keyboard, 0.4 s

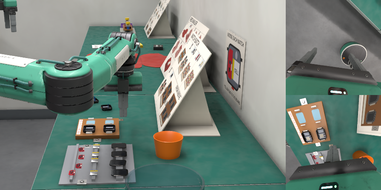R -57 449 1271, 0 100 0, 100 0 6, 0. L -577 296 1952, 0 100 0, 47 0 -88, 110. Base. Camera 537, 0 30 96, 100 0 0

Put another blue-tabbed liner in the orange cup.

R> d79 r4 s63
